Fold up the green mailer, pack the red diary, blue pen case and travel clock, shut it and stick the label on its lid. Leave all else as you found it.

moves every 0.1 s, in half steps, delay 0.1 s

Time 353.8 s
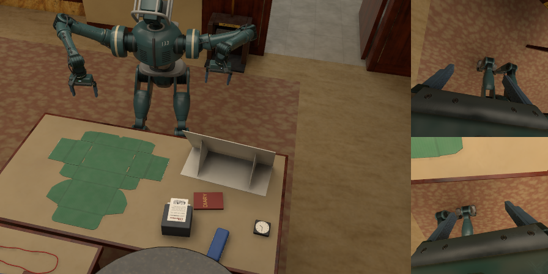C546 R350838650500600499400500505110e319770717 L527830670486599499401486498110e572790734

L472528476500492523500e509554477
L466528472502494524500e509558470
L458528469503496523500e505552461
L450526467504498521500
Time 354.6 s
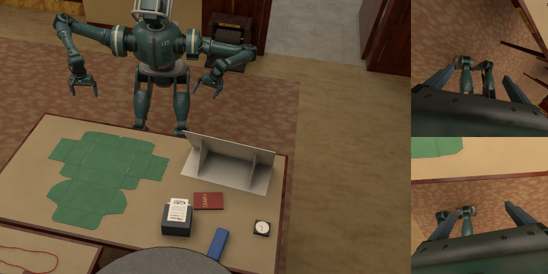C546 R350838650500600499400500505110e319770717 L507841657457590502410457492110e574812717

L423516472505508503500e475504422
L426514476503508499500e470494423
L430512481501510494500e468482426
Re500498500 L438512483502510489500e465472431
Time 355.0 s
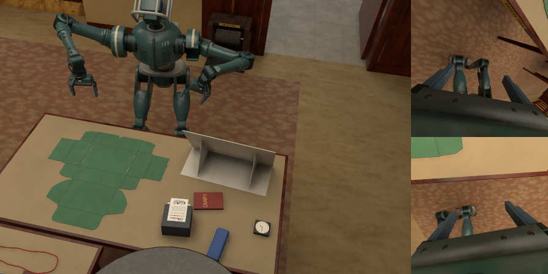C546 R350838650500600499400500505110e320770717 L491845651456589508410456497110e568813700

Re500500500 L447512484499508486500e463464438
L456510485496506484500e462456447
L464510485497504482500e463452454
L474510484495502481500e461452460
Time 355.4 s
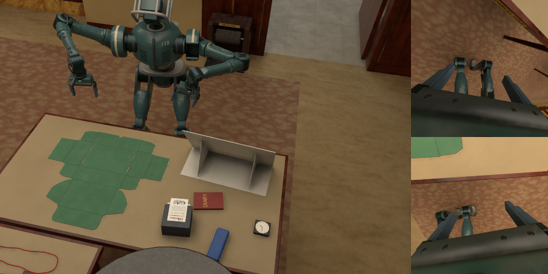C546 R350838650500600499400500505110e320770717 L479847648467594509406467502110e560805686

L483508485494500480500e463450468
L491506485493500481500e467448477
L496504484493500481500e470450484
L502504485493498484500e472458488
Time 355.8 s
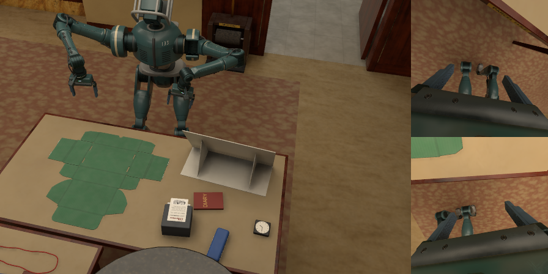C546 R350838650500600499400500505110e320770717 L476849644482598505402481504110e552794679

L504502486494498487500e479466492
L505500489496498488500e483474494
L504500493496498491500e486480496
L502500497e493486500
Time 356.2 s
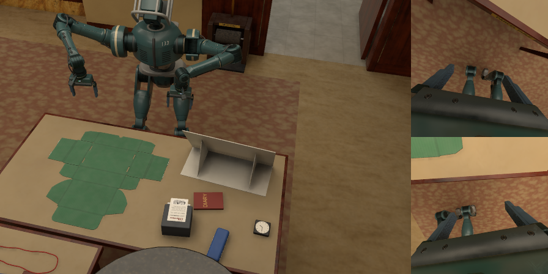C546 R350838650500600499400500505110e320770717 L477849641492600501400492503110e547786676

L501500498498500499500e497494501
hold
hold
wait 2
R495500501500502500500
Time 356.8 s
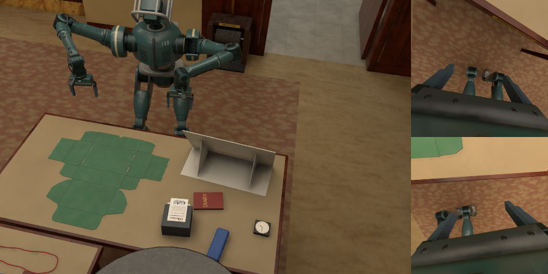C546 R350838650500600499400500505110e320770717 L477849641493600500400493502110e546785676

R489498503498504499500
R485496505498506499500
R481496507498508499500
R477496507497508498500e491504523
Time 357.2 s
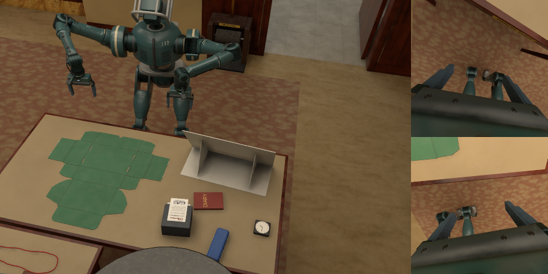C546 R348837651500600498400500508110e318771719 L477849641493600500400493502110e546785676

R470498510495510497500e489506529
R469498512496512495500e487512532
R468498513496514495500e485518533
R467500515497516493500e484520535
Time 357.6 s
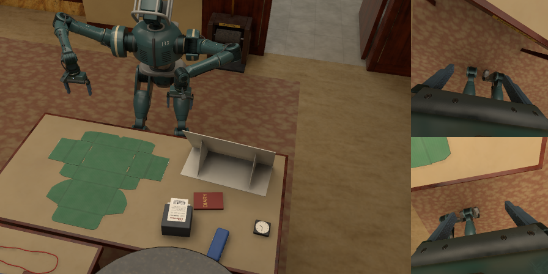C546 R341837653503600495401504517110e316773725 L477849641493600500400493502110e546785676

R468504518495516492500e484524537
R471508517495514490500e483530539 L500500500
R476510516496514488500e483536536
R479514515496514488500e483540532
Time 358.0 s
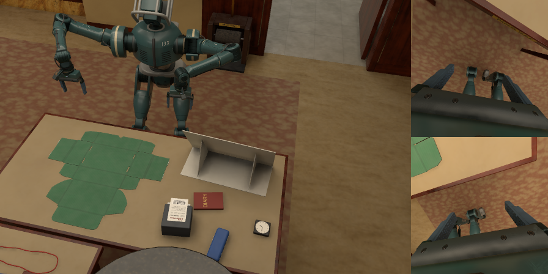C546 R335838656510599490405512527110e312779734 L477849641493600500400493502110e546785676

R485520512497512486500
R494522510498510485500
R503526507496508484500e486556515
R513526501496504484500e487562511
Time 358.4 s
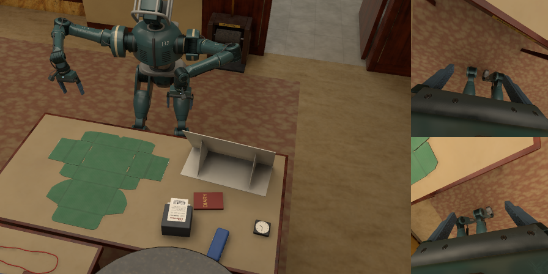C546 R332842659520597486409523535110e308788740 L477849641493600500400493502110e546785676

R524528496497502482500e489560498
R532528489497500482500e491560492
R542526486496496484500e493558481
R551522482498492485500
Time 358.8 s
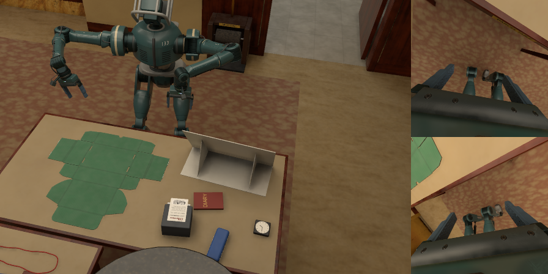C546 R338848657533593483414537535110e306802740 L477849641493600500400493502110e546784676

R559518477499490486500e500554462 Le500502500
R565516474499490486500e502546454
R571510473499488490500e504536451
R575508478501486491500e508528444
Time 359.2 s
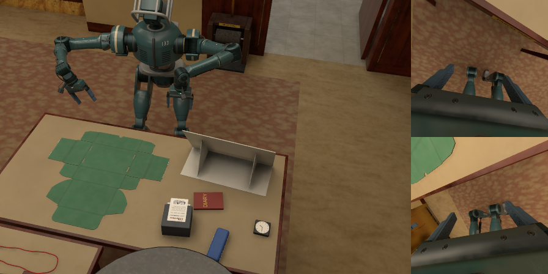C546 R351852652544589486416546528110e306813733 L477849641493600500400493502110e546785676

R576504479501484494500e510518441
R575502480502484497500e512512442
R573500484503486499500e515498437
R569498486503486502500e517488438
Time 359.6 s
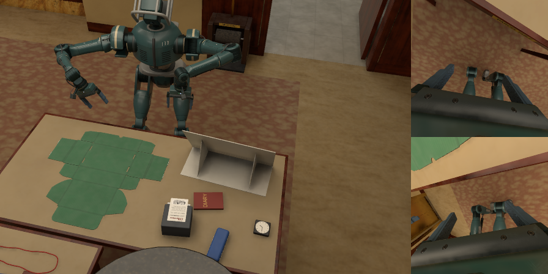C546 R368853648548587493415549519110e308818720 L477849641493600500400493502110e546785676

R563496489503486507500e519486442
R556496492504486509500e520478444
R550498495503488511500e519466450
R541496495501490514500e519464453
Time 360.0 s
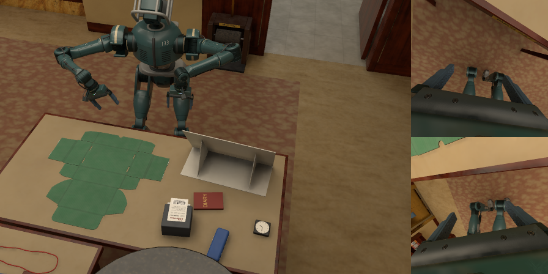C546 R381853646543590500410543511110e312815707 L477849641493600500400493502110e546784676

R533494497500490516500e522462457 Le498502499
R524494498500492516500e522462464
R518494497500494516500e520458470
R514496497498494518500e521456473
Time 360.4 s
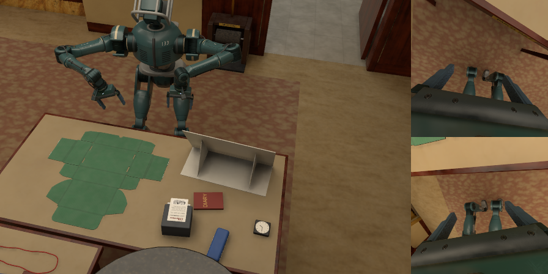C546 R388851645532595502405532505110e317806697 L477849641493600500400493502110e546785676

R508496498498496518500e521458478
R502494497498498518500e520458482
R498494496500498516500e517462487
R498494496498500515500e515466491
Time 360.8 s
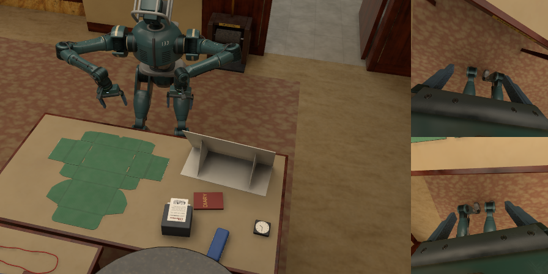C546 R389850644519598502402519502110e322797692 L477849641493600500400493502110e546785676

R495496497497500512500e513470494
R495496497498500511500
R495496497499500509500e509478496
R495496497499500506500
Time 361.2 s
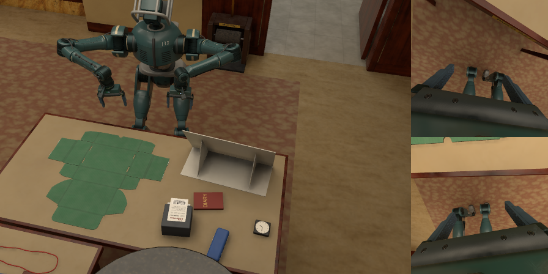C546 R388849643510600501401510502110e325791690 L477849641493600500400493502110e546785676

R497496498498500503500
hold
hold
hold
R500492500e503484499 L500490500e498490499
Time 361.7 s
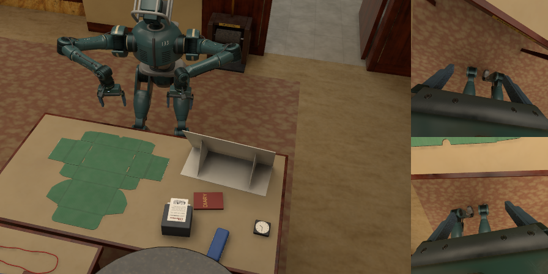C546 R388849643507600500400508502110e326788690 L477849641493600500400493502110e546785676

R500476500e503468499 L500474500e498474499
R500460500e503458499 L500460500e498458499
R500456500e501456498 L500456500e498454499
R500460500e501458498 L500460500e498458499
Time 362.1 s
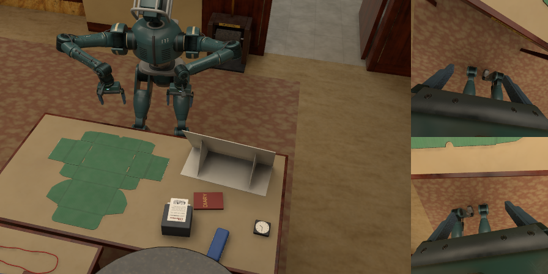C546 R388844643507600500400507502110e326782690 L477844641493600500400493502110e546780676

R500472500e501470498 L500472500e498472499
hold
hold
hold
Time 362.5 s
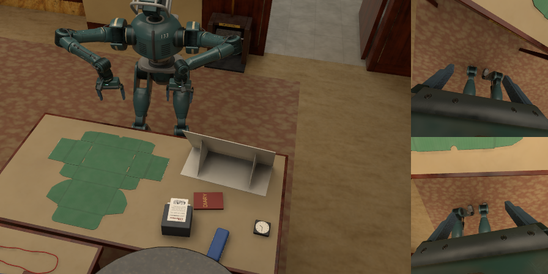C546 R388838643507600500400507502110e326776690 L477838641493600500400493502110e546773676

hold
hold
B501500499
B508499496
B521498489
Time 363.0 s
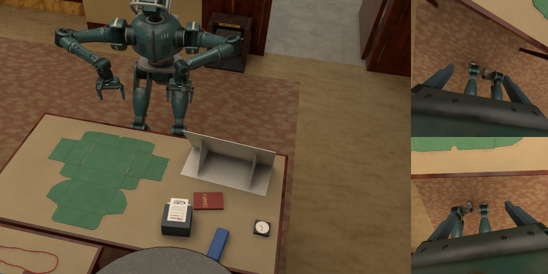C546 R388838643507600500400507502110e326776690 L477838641493600500400493502110e546773676

B535496481
R499502497502500501500 B547495475
B555494471
B559493468
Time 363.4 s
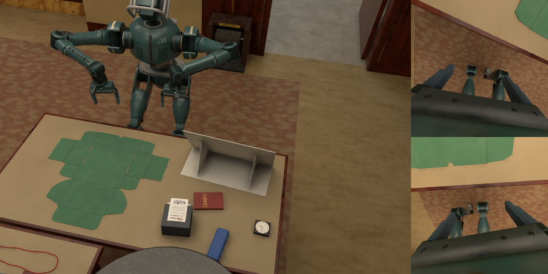C546 R380837633507600499401507508110e321776682 L469838626493600500401493508110e540773657

B560493467
B558493469
B552494472
B543495476
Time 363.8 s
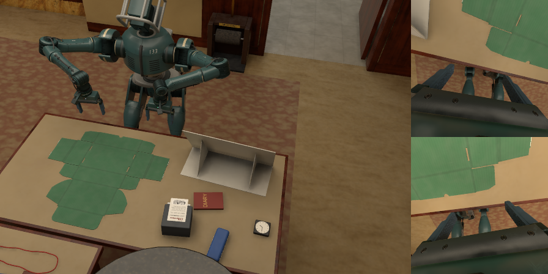C546 R364837613507600499402507517110e310776669 L452838598493600501402493517110e526773622

B531496482
B518498490
hold
hold
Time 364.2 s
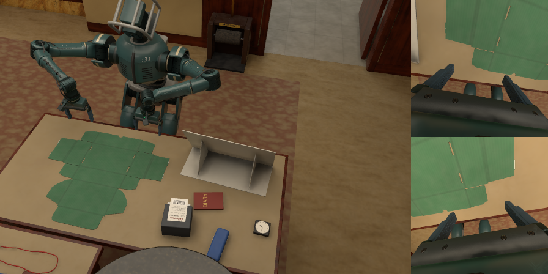C546 R354838603507600499403507523110e303776661 L441838582493600502403493523110e516773603

hold
hold
hold
hold
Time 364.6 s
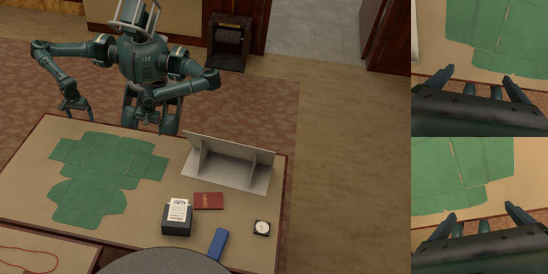C546 R354837603507600499403507523110e304776662 L441838583493600502403493523110e516773603

R500522500500500500487 L500522500500500500487
R498546499500500500475 L499546497500500500475
R497554498 L499556497
R498552499500502500475 L498554499500500500475
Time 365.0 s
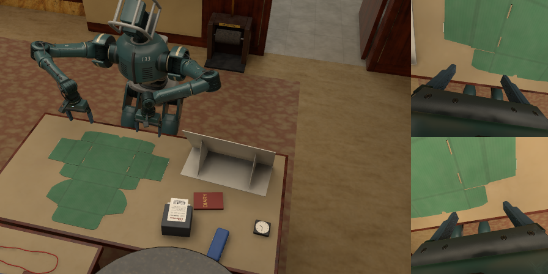C546 R354842603507600499403507523098e303778661 L441843583493600502403493523098e516776602

R498552499 L500554500
R498552499498500499480 L499552497500500500480
R498550499e501514491 L499548497e493514493
R498544499 L499542497
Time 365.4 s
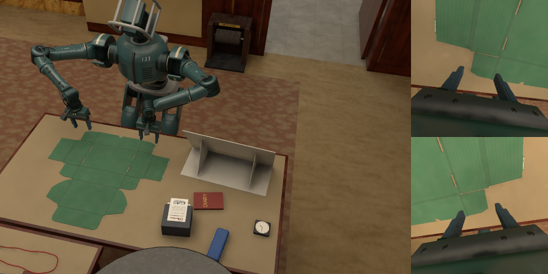C546 R354854602507600498403507523064e303783659 L441855582493600502403493523064e514781600

R499528497 L500528500
R500514500 L500516500
R500504500 L500506500
hold
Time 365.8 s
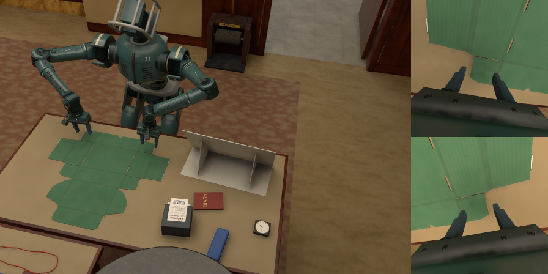C546 R354861602507600498403507523060e303785658 L441861582493600502403493523060e513783599

R500500500
hold
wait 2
R502524501 L499522502
R503546502 L498544503
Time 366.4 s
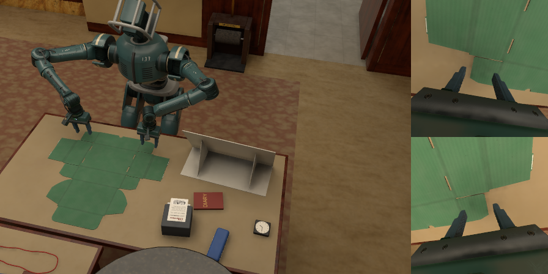C546 R354861602507600498403507523060e303785658 L441862582493600501403493523060e513783599

R507544500 L493544503
R511528497499500502500 L489528503
R515514498 L486514503
R519510495501500498500 L481512505
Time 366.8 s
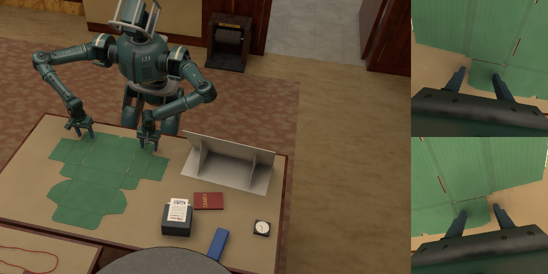C546 R355868602505600497403506524061e304788655 L440869582494600501403494522061e511786597

R524508496 L478510505
R524506496 L475506506
R518492497 L481494505
R514478497 L485478505
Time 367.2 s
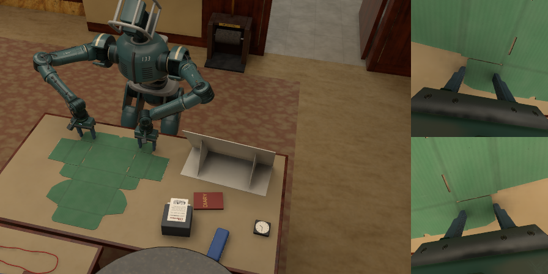C546 R357868602504600499403504524062e306788653 L437869583496600501403496522062e508786596

R519462495e503480502 L481462505e502480504
R525456494 L478456505500500507500e493476503
R530458493 L471458506
R536464491 L465462507
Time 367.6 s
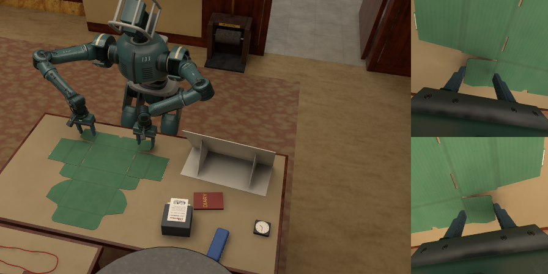C546 R359861601504600499403504524063e306785653 L436861583496600501403496522062e508783596

R538470491 L462470509
R536480491499500495496 L464480509501500505497
R508502498498500492500 L490502501502500508500
R478524505498498487500 L522522495504502512496
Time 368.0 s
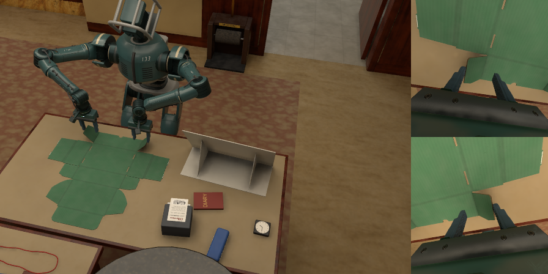C546 R364854600504600499403504524060e309781651 L431854584496600501402496522061e504779596

R462532509498498487500 L538532491503502514500
R460528511497500489500 L540528492503500511500
R471514508 L526514495
L511504497
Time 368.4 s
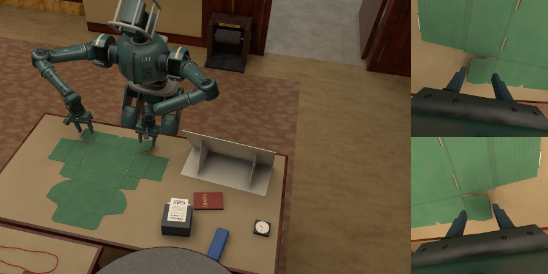C546 R356859602511599497404511524058e303786657 L439860583488599503403488522057e514784599

hold
hold
R501520498496500484497 L498520499502500515500
R504536498492500471500 L497538498507500527495
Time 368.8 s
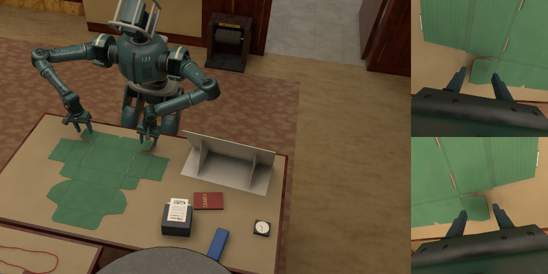C546 R356860602513599497404513523058e302786659 L439861582487599503403486522057e515784600

R509526496493500477500 L492528502505500522500
R518502494497500489489e501502498 L484502504503500511491
R523474493501500498500e508482486 L475472506501500503500e487482494
R529452492501500503500e514472481 L471450506499500497500
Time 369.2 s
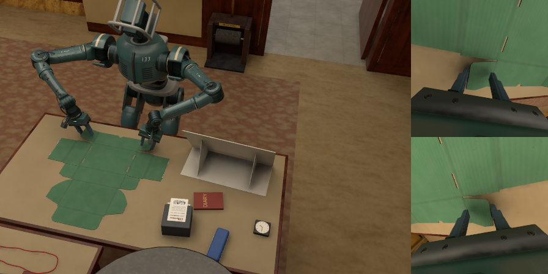C546 R358863601526596494407527523045e300791663 L437864583473596506406473521046e520790601

R538452491 L462450509
R548462490 L451462512
R558476486 L443476512
R560490485 L440488515
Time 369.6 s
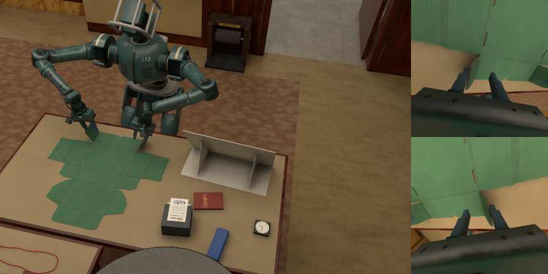C546 R367854599525597494406526523045e303786657 L427855585475597506406474522046e513784599

R559508484 L442508514
R553522486 L446524512e446502481
R547532489499500497500 L453534511500500504500
R537536492499500495500 L462536509500500507500
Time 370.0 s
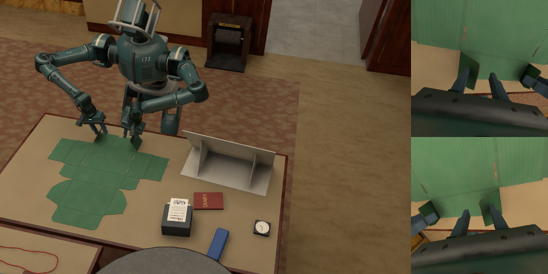C546 R380856596525597494406526523044e310785648 L415857587475597506406474522045e502784594

R526540495497500493500 L473538507501500505500
R519538495499500495500e506514490 L481536505501500505500
R508524498e508508491 L489524503
R500502500497500501500 L500504500497500501500
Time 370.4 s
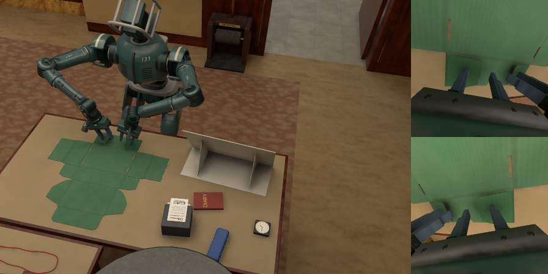C546 R385864595529596493407530523045e313789643 L409865589471595506407470521045e496788592

R481470505491502511500 L519470495488498493500
R459444510484504523500 L541444490476496485500
R441448516478504531500 L560448485468496483500
R434472516480504532503 L568472485467496482503e528452519
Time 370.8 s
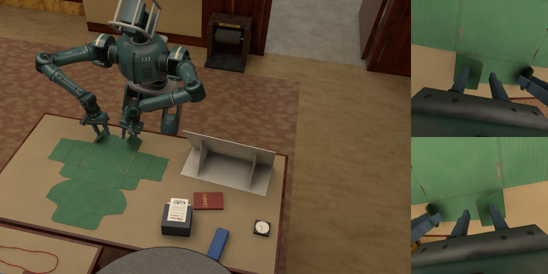C546 R379856596517597484405521522044e312784646 L415857587478597494405480523045e498782593

R443494512484502526500 L557494488473496483500e518468513
R458504512487502520500 L542504493480496487504e506480509
R465508511489502519500 L536508494481498489500e501486505
R470506510490502517500 L531506495483498490500
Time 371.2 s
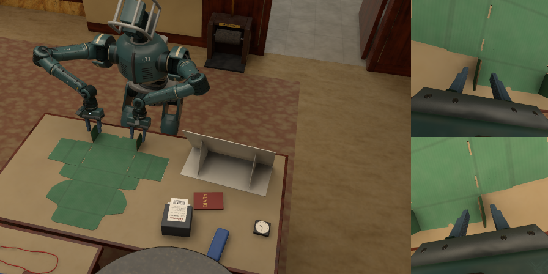C546 R368855599499596472403505523047e309779652 L427856585489596474403495522050e502775597

R482502506494502510500 L518504497
R495502501498500503503 L505502499497500498500
R500502500500500500500
hold
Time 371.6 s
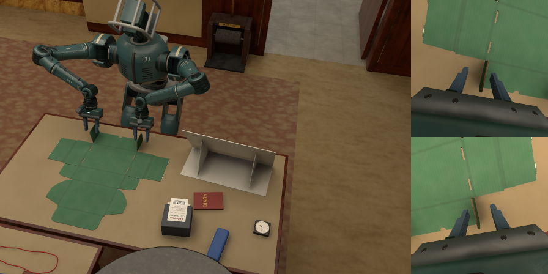C546 R365856600492594468403500523051e308778653 L430856584493594468402500522050e502774597

R500500500
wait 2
R502506497488500504489 L497506498489500503490
R505510491477500507478e506502490 L490512496478500505479
R508510491473500507500e507506488 L488512497473500507500
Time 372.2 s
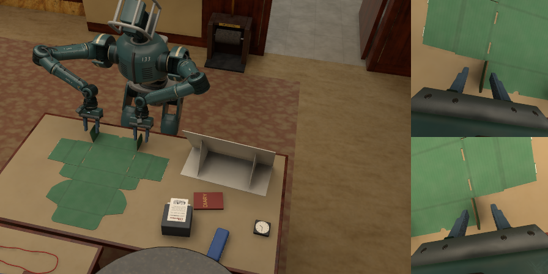C546 R365856600491593465403500524046e308778653 L430857584492593465402500522044e502774597

R508510491473500507480e503512488 L489510495473500507483
R509510494473500507500e505518484 L489510495473500507500
R509510494473500507500e510520480 L489508495474500508500
R505506496484500504500 L492506498484500504500
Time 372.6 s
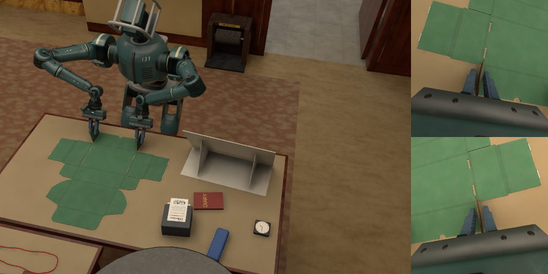C546 R366859598487583446403500524017e310781650 L427859583488583446402500522018e497777595

R501500498495500501500 L496502500
hold
R500500500500500500482 L500500500500500500482
hold
